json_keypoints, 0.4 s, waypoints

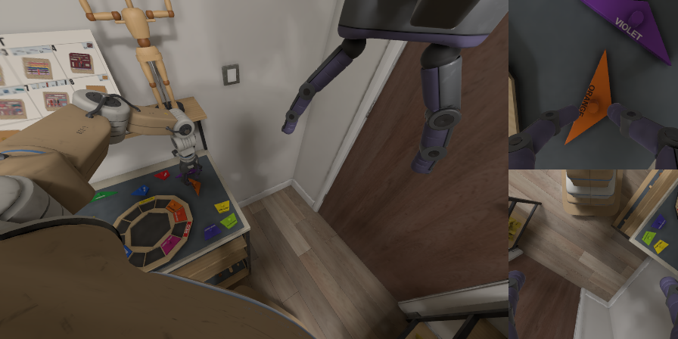R 283 24 530, 0 0 -100, 0 100 0, 126, tips 0 -74 146, 0 74 147. L 394 532 57, 0 14 -99, 100 -1 0, 26, tips 0 22 146, 0 -21 147. Base. Camera 87 42 650, 61 33 -72, 48 -88 0
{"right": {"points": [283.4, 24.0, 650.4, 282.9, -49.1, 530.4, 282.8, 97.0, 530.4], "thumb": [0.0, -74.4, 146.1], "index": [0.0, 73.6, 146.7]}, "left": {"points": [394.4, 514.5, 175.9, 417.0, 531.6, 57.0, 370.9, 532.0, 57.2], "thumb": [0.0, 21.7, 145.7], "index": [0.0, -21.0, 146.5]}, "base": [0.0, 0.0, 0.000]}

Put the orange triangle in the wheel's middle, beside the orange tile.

{"right": {"points": [283.5, 24.0, 650.3, 283.2, -49.0, 530.3, 283.1, 97.1, 530.4]}, "left": {"points": [394.7, 513.5, 154.3, 410.4, 529.3, 35.3, 377.9, 529.6, 35.5], "thumb": [0.0, 15.3, 145.7], "index": [0.0, -13.1, 146.5]}}
